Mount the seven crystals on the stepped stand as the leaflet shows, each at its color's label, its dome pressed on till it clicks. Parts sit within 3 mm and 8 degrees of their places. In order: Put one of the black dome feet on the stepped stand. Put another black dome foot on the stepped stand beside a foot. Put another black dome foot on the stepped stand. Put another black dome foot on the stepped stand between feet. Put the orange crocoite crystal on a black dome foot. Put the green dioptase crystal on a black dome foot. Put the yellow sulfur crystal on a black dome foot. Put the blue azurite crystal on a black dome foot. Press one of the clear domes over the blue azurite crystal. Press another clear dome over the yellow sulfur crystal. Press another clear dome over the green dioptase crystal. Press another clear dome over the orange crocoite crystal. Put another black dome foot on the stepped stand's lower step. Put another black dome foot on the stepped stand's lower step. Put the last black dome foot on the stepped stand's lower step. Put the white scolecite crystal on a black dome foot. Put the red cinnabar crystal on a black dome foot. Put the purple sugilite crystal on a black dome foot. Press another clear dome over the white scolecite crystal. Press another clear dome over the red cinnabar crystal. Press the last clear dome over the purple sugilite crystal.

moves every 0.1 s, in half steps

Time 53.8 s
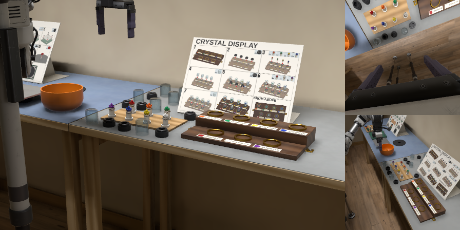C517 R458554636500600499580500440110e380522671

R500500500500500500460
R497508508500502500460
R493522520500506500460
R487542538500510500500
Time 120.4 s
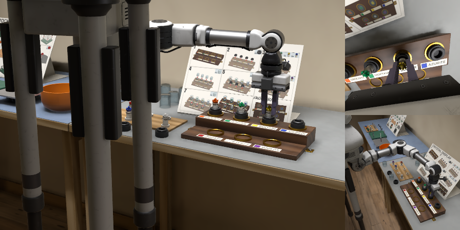C517 R579617641500600500587500450021e491556662

R500502500500500500521
hold
hold
hold
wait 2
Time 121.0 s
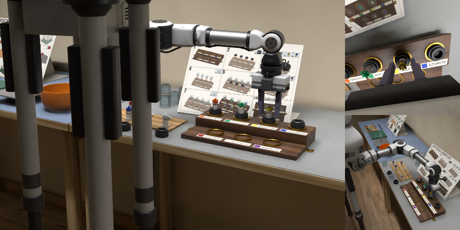C517 R579618641500600500587500450042e491556662

R500490500
R500472500
R498446503
R492424504
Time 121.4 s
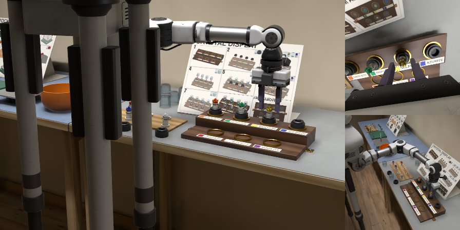C517 R578612641500600500587500450042e491553662

R477414510
R458416523
R438438536e438478519
R422468544
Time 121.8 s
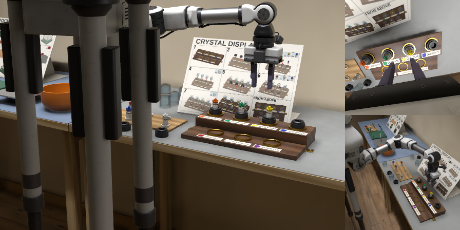C517 R570595646501600500587500450042e482546664

R412496547
R407510548
R405516544
R404518541
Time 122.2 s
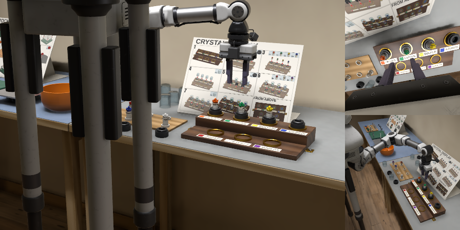C517 R551596655501600500587499450042e462547669

R404518535500500503500
R402516531
R400516530
R400518530
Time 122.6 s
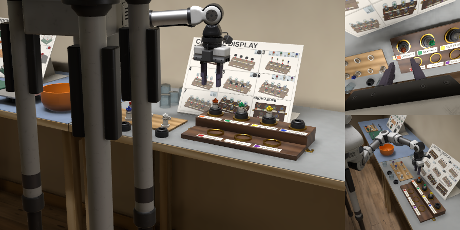C517 R531599662500600500587500450042e441550669

R401518528
R401518526
R401516526
R399516524
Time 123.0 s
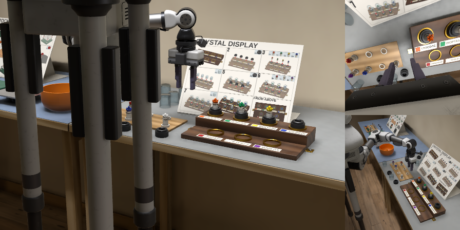C517 R510603668500600500587500450042e420553663

R399516524
R399518524
R399518524
R398518523
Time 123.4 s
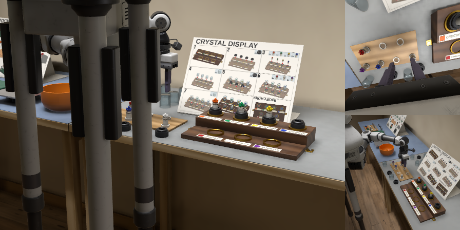C517 R491606672501600500587499450042e401557653

R399518522
R402518521
R414522521e447524448
R432530517
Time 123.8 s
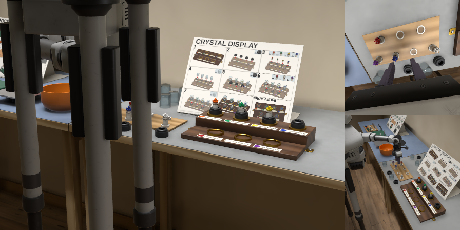C517 R468611677501600500587499450042e386561640

R457534510
R481530506
R496522502
R500514500
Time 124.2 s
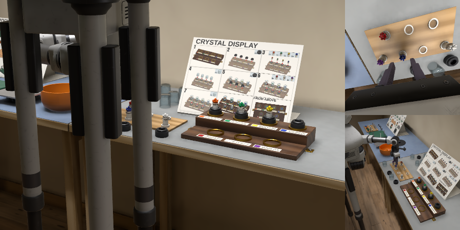C517 R463617679500600500587499450042e383564637

R500508500
hold
hold
hold
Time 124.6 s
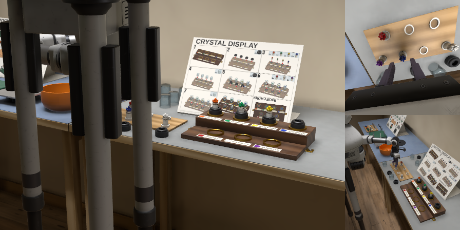C517 R463618679500600500587500450042e383565637

R500520500
R501540498
R501546498
R500540500
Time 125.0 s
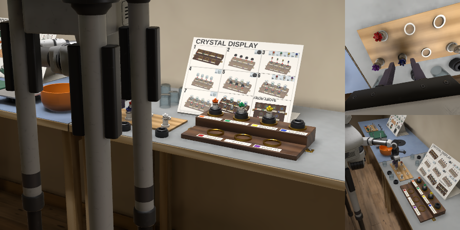C517 R463625678500600500587500450042e383568636

R499530502
R500518500
R500508500
hold
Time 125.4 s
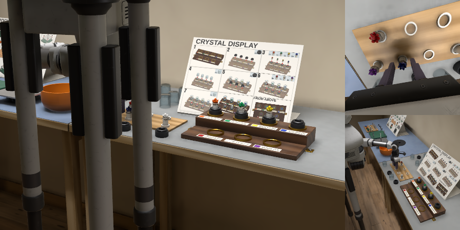C517 R463629679500600500587500450042e383570636

hold
hold
R500500500500500500475
hold
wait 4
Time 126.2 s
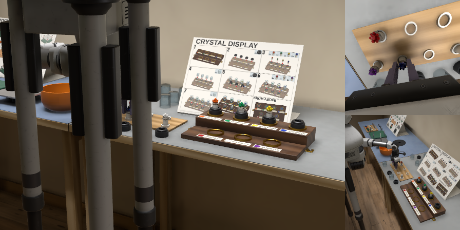C517 R463629679500600500587500450021e383570636

hold
hold
R500490500500500500495
R502472501
R514452495
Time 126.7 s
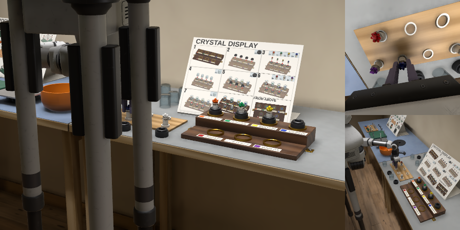C517 R463628679500600500587500450021e383568636

R533438482
R557442470
R579456462e546482552
R594472455e560490560
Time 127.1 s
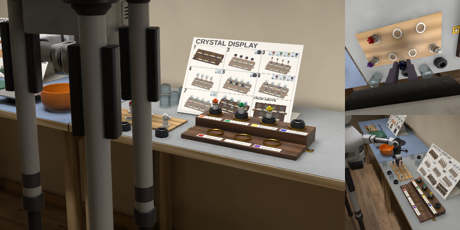C517 R474615673500600500587500450021e389563643

R598480453e568492563
R598484453
R598488453
R599486454
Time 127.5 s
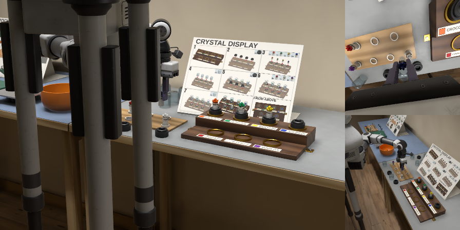C517 R494611663500600500587500450021e405560656

R599484454
R598484456
R598484459
R600486460
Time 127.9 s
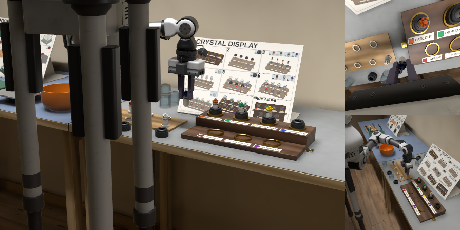C517 R512609655499600500587500450021e426556666

R600484460
R602484461
R602484464
R602486467e610494503
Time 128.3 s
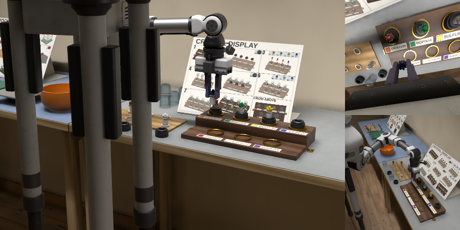C517 R534605647499600500587501450021e450552670

R602484467
R604484468
R604484471
R603484472
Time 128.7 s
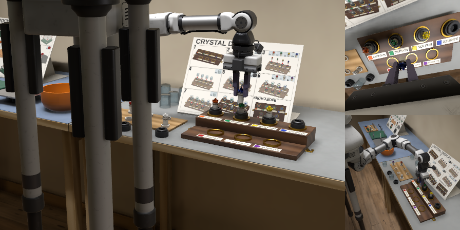C517 R558602640499600500587501450021e473551667

R605484474500500497500
R605486474
R604488475
R604492475
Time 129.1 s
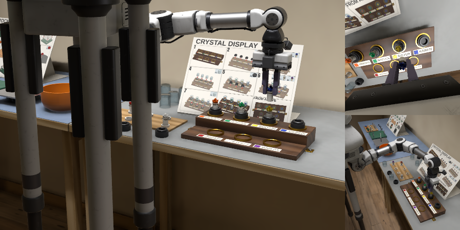C517 R580599634499600499587500450021e494549660

R601500476
R584518481
R560536487
R534542495
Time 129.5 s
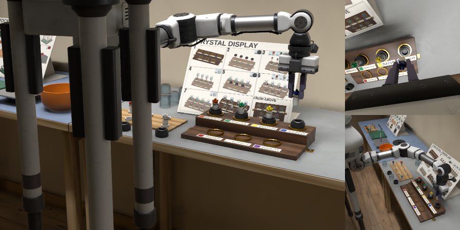C517 R598602629500600500587500450021e510550649

R513536500
R502526501
R499514502
R499508502
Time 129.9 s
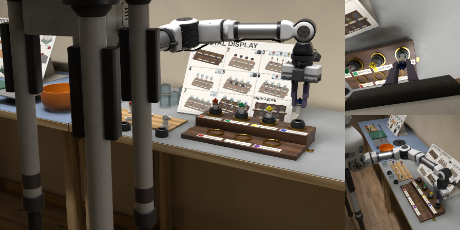C517 R599608629500600500587500450021e511553649

hold
hold
hold
R501516498
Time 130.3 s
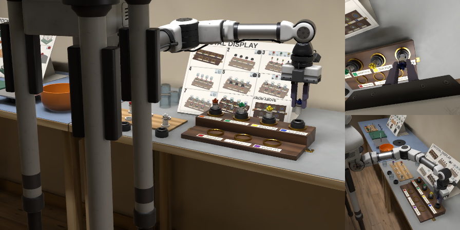C517 R599608629500600500587500450021e511553649

R501534498
R500538497
R500530500
R500526500
